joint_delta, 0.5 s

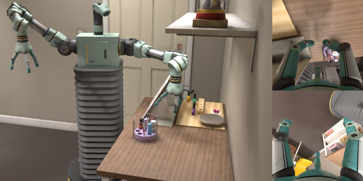R joints -8 129 12 118 -80 88 94, 355 -382 328, 0 0 -100, 0 100 0, 142, tips 0 -82 147, 71 41 147, -71 41 147. L joints 76 57 -68 76 -141 121 -20, 536 454 151, 0 -1 -100, 100 9 0, 82, tips 0 25 146, 17 -10 147, -89 -51 135. Torso joints 373. Base. Camera 1986 243 730, -95 1 -31, 0 100 1

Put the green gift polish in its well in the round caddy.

R501500500500500500500500 L452635538487528476600500i500500500m500500500 B500500500
